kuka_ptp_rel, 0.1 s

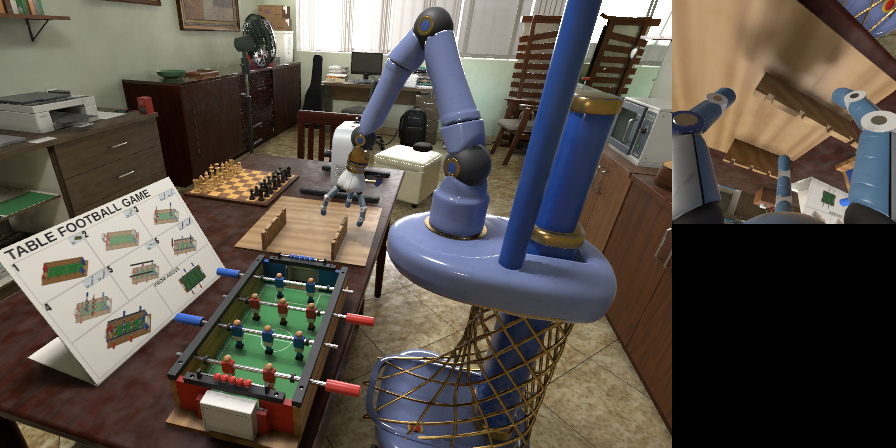R joints 43 23 22 137 -20 12 -97, 396 -120 102, 19 0 -98, -5 100 -1, 118, tips 0 -67 147, 58 33 147, -58 34 147. Torso joints 537. Base. Camera 133 952 620, 23 -86 -45, -96 -27 3

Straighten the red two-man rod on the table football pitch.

PTP_REL {A1 -2.21, A2 1.74, A3 -2.49, A4 0.05, A5 -1.16, A6 -2.12, A7 1.05}
GRIP(118.5)
